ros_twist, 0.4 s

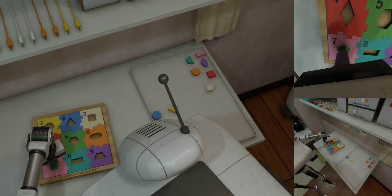R 600 163 34, 0 1 -100, -7 -100 -1, 0. Base. Camera -118 264 1426, 45 -34 -83, -60 -80 1

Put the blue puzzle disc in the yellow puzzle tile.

twist: {linear: {x: -0.009, y: -0.078, z: 0.061}, angular: {x: -0.01, y: 0.00, z: -0.26}}
gripper: {position: 0.039}
cmd_vel: {linear: {x: 0.000, y: 0.000}, angular: {z: 0.000}}
